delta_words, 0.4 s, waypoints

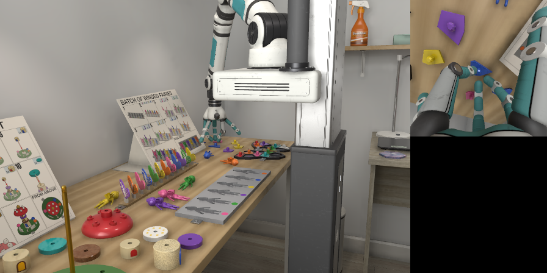R 40 367 1669, 0 100 0, -63 0 78, 21, tips 0 -19 146, 113 -37 129, 11 15 146, -11 15 146, -113 -37 129. Base. Camera 407, 0 21 98, 100 2 0

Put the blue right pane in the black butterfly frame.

R down 13 near 1 tipaway 0 close 2t500502500i500500500m500499500r501499500l500501500 B500500500
